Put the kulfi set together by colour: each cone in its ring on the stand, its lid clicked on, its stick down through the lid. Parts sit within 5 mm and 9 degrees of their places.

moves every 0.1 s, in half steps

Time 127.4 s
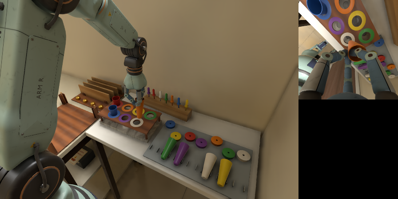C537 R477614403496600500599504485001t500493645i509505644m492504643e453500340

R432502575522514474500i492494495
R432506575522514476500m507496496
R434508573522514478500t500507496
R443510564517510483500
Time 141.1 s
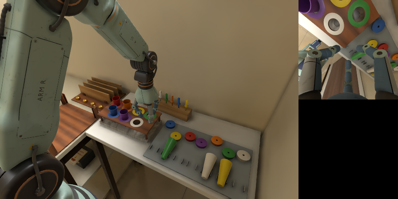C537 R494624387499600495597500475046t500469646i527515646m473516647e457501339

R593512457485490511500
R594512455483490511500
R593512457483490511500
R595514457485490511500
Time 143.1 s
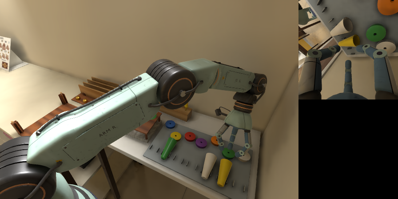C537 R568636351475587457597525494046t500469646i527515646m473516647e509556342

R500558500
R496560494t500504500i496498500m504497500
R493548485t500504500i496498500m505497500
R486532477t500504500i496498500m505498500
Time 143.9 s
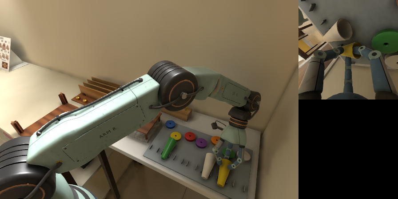C537 R565649346475587457597525494023t500480646i517510647m484509647e510556341

Rt500504501i496498500m505497500
Rt500504500i496498500m501500499
Rt500506500i496498500
Rt500506500i496497500m499501499
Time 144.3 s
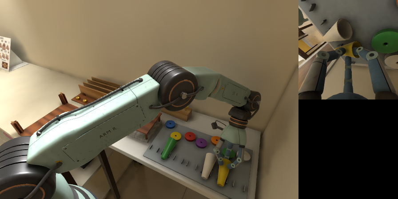C537 R565649346475587457597525494016t500484647i513508647m486508646e510556341

Rt500505500i496497500
Rt500500499i496497500
Rt500503499i497499499m502499500
R500496498t500507497i493496495m507496497
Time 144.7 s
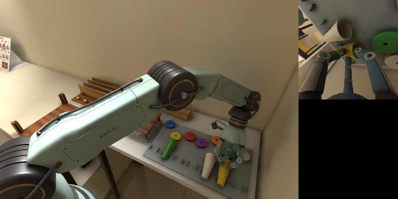C537 R565649346475587457597525494013t500487647i511506647m485509646e510556341

R496470494t500511495i489493492m512493494
R491442487t500511494i487492491m513491492
R487422485t500509495m510493494
R478418492m507497496
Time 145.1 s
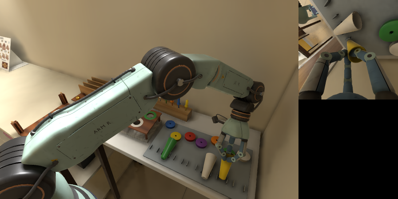C537 R562636344475587457597524494001t500492644i507505644m492503643e507547339

R455430519504504496500m504500499
R429446545509506493500i491492495
R417460560513508489500m505501499
R415470566517510487500
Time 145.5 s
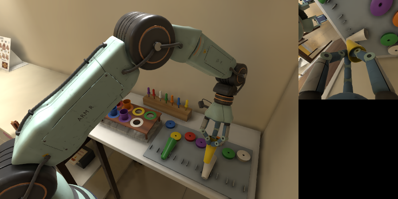C537 R547625354480592465598518491001t500492645i507505645m491504643e495528339

R417476564519510485500i492491494m505501498
R417478566519510485500
R417482568519510487500
R415484570519510487500
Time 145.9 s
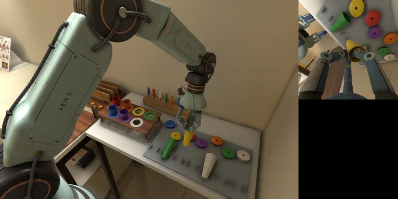C537 R528621369489597479599508485001t500492645i507505645m492504643e480513340

R417484568519510485500i492490493
R417486568519510485500
R417488568519510485500
R417488570519510485500
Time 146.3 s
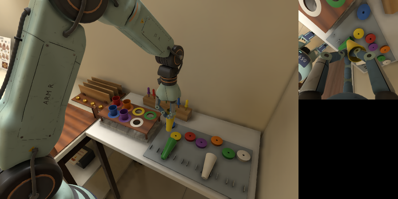C537 R510618385500600494598499478001t500492645i507504645m492503643e465504338

R417490570519510487500i492489493m505502499
R417492570519510487500
R415492570519510485500
R415494570519510485500
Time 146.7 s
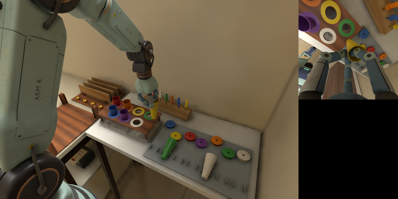C537 R492616401511599507595491470001t500492645i508504645m492504643e454499338

R415496572517510487500
R419498570515508489500
R432502559511504493500i491489492m504503498
R447506544506502496500
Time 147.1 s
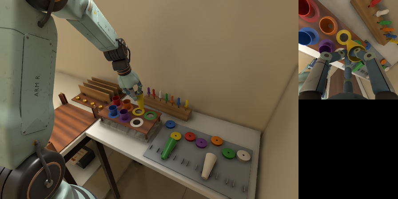C537 R475616415519597515593487465001t500492645i508504645m492504643e447499341

R472506524
Rt501508496i492489493m503503500
Rt501504498i495492496m499505502
Rt501504498
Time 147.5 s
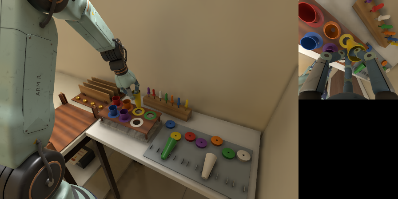C537 R473616417519597516593487464003t500492645i508504645m491506644e446500343

Rt501504498i493492495
Rt501505498m501502500
R500514498500500504500
R500542498495500510500t501505497m502499499
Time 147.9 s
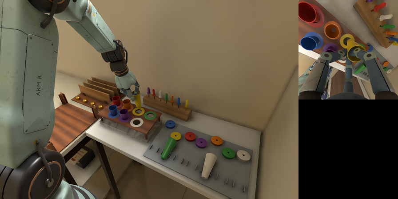C537 R473618417518597516593488464004t500491645i508503645m490508645e447500343

R502564498493500510500
R502576500
R500568500
R500550498t501506497i493493495m502498499
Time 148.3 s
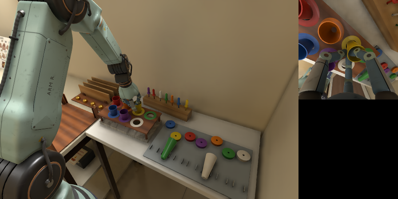C537 R473634416514598513593491465004t500491645i508503645m490508645e450507353

R500528498t501507497m503497498
Rt501507497
R500502500t501507497
Rt501506497
hold
Rt501503498i496496497m501500499
Rt500501500i500499500m500501500
Rt500498500i502501500m498501500
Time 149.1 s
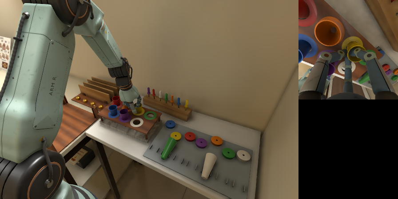C537 R473636416514598513593491465004t500491645i508504645m490506644e451508355

Rt500497500i502501500m497502500
Rm498501500
Rm501500500
Rt500498500i502501500
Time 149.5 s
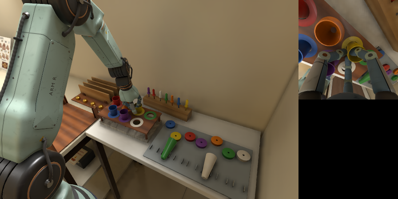C537 R473636416514598513593491465009t500488645i510505645m488507644e451508355

Rt500497501i503502501m500500502
Rt500497501m498501502
Ri502502501
hold
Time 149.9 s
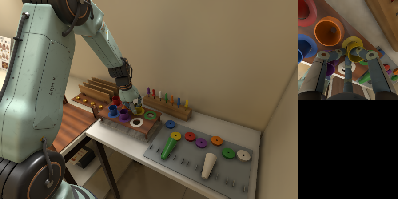C537 R473636416514598513593491465013t500485646i512507646m487507646e451508355

R500492500t500487501i511507501m489506501
R500476500t500484501i514508501m486508501
R504458496t500486500
R513442491498500502500m493504500
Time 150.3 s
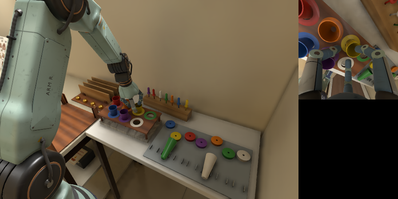C537 R474630416514598513593491465043t500470647i525514647m475515647e450506351

R534446476494498504500
R563466458489494507500
R580486448487490511500
R586498444483490515500
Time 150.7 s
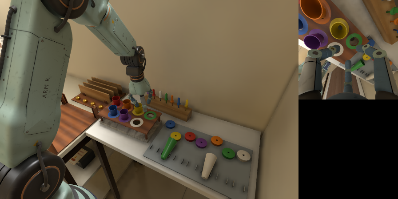C537 R485623408508599507595494469046t500469647i526515647m473516647e454503345

R588504442481490515500
R586510442481490515500
R586510442481488515500
R586512442481488515500
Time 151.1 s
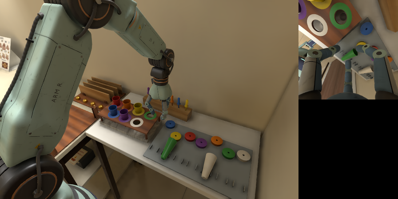C537 R507625393495599492598503479046t500469647i527515647m473516647e466508345

R584514442481490513500
R584516442481490513500
R584518444481488515500
R584518444481488515500
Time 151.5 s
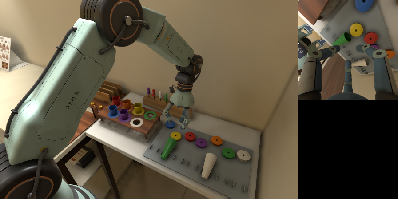C537 R525628380485596477598512486046t500469647i527515647m473516647e479518347

R584518444481490513500
R584520442481490513500
R584522442481488515500
R584520444481488513500
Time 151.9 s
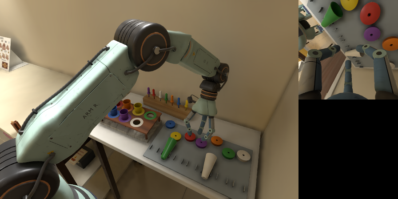C537 R544632367477590463597522492046t500469647i527515647m473516647e493533348

R576518447485492509500
R559516458492496505500
R540512473
R517506489
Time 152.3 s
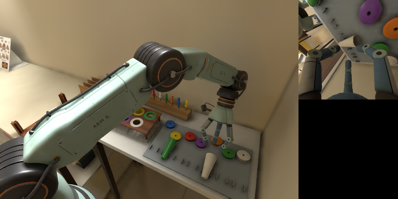C537 R555635359474587457596525493046t500469647i527515647m473516647e503546346

R502500498
hold
hold
R502528502t500505500i495497500m505497500
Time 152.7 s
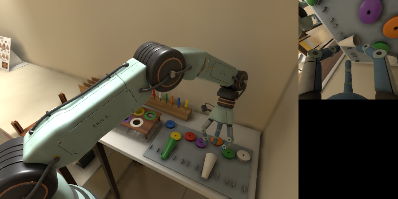C537 R555636359475587457597525494046t500469647i526515647m473516647e503546346

R500556502
R496562496t500505500i495497500
R493548487t500505500i495497500m505497500
R486530477t500505500i495497500m505497500
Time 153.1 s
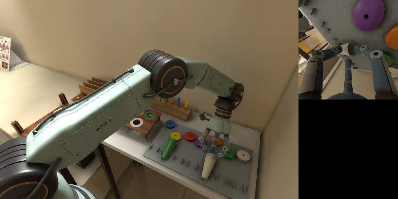C537 R554648357475587457597525493032t500476647i520512647m479512647e505551347

R482514473t500505500i495497500m505497500
R489504483t500505500i495497500m505497500
Rt500505500i495497500m505497500
R500500500t500505500i495497500m505497500
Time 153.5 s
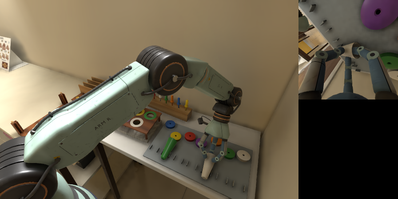C537 R552649354475587457597525494020t500482647i515508647m484509647e504548345

Rt500505500i495497499m501500499
Rt500505500i494497499
R500500500t500505500m499501499
Rt500505500i499500500
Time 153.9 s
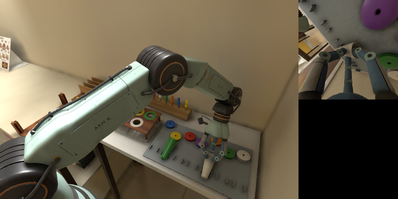C537 R552649354475587457597525493013t500487647i510507647m484509646e504548345

Rt500503498i496497497m506497498
Rt500506496i491493494m512493495
Rt500509494i486491491m516491492
R500496500t500506497i491495495m510494495
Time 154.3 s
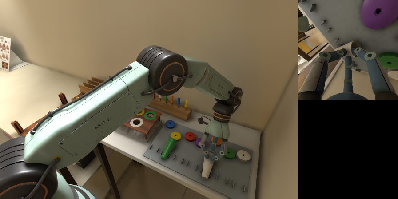C537 R552648354475587457597525493009t500489645i510506646m488507645e504548345

R496470494i490495495m506496497
R491442487t500506497i488494493m506496497
R485422485t500504498i490495494m504498498
R477416488502498500500i493495495
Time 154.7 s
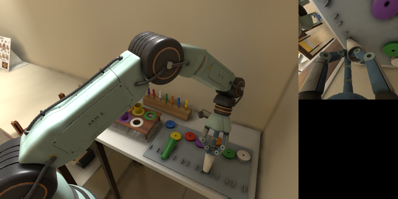C537 R550635351475587457597524494003t500490645i506505644m490504644e501539343

R455426509510488501500t500504498m505500498
R434446531518480501500t500505498i493494496m506499498
R425458541522474500500t500505497m506499497
R425470541524472500500t500506497i491493495m507499497
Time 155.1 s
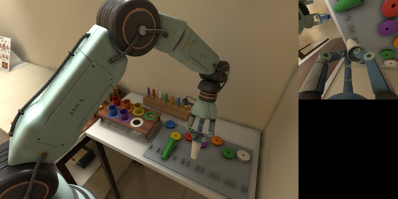C537 R536624358482592466596523513002t500491645i507504645m491504644e488521341

R427476543526470500500i491493494
R429480543526472500500
R429482545526472500500
R429484543526472500500
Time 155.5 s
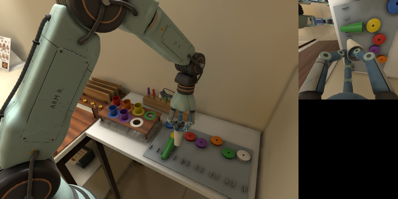C537 R522620366488597480592518535002t500491645i507504645m491504644e474508337

R429486545526472500500i491492494m507500497
R429486545526472500500
R429488545526472500500
R429488545526472500500
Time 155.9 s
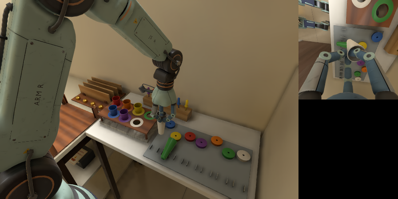C537 R504617378492600499580507560002t500491645i507504645m491504644e462500333

R431490545526472500500
R429492545526470500500
R426494547526470500500
R426496549526472502500
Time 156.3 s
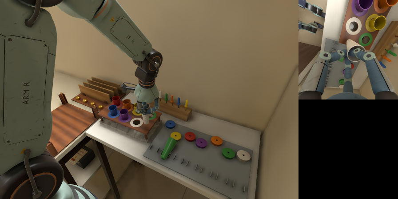C537 R488616389492598517565493576002t500491645i507504645m491504644e454496329

R435502543518480501500
R447506536510490501500i491491493m506501497
R468506522506496500500
R489502507
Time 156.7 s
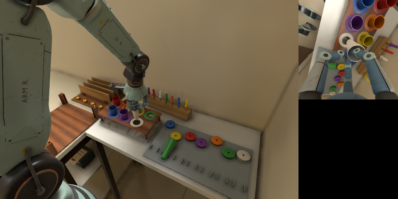C537 R478617395490597523559487580002t500491645i507504645m491504643e451495329

hold
R502500500500500502500
hold
hold
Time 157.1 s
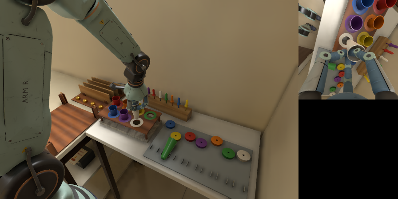C537 R478616395490597523559487580002t500491645i507504645m491504643e451495330

R500522500492500501500t501507497i491491493m505501499
R498548500484500501500
R498570502488500501500
R500576502
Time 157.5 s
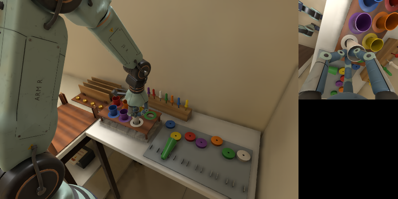C537 R478626395489598515559494580002t500491645i507504645m491505644e455499337

R500562500
R500540498
R498520498
hold
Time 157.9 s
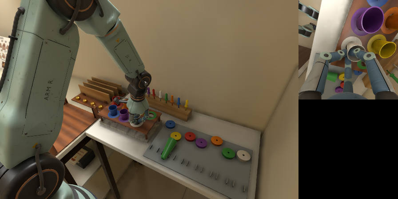C537 R478636395489598515559494580002t500491645i507504645m491505644e459504343

R500500500
Rt501507495i490490492
R500500500498500500500t501505497i493492495m504501499
Rt500502499i497497498m501500499
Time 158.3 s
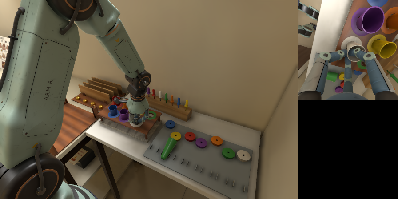C537 R478636395489598515559495581002t500491645i507504645m491505644e459504343

Rt500499500i501501500m499501500
Rt500497500i502501500m497502500
Ri502501500
hold
Rm501500500
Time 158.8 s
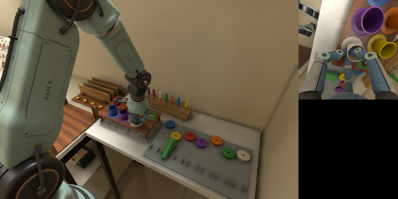C537 R478636395489598515559495580008t500488645i509505645m488506644e459504343

Rt500498501i503502501m500500501
Rt500497501i503502501m499501502
Ri503502501
Rt500498501m498501501
R500498500t500493501i507504501m494504501
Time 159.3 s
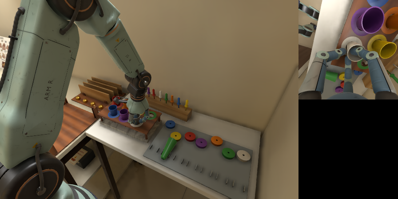C537 R478636395489598515559495580013t500485646i513507646m487507646e459504343

R500486500t500484501i514508501m486508501
R502470500
R512454497498504500500
R523448492492510499500i504503500m496503500
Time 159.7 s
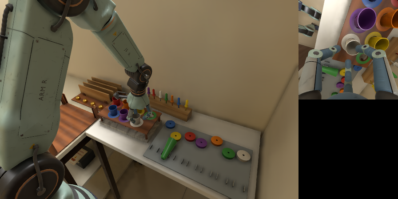C537 R480628395489598514561496579044t500469647i526515647m474515647e457501340

R533466488484518501500
R541492487478526500500
R543506487476530500500
R543508487476530498500
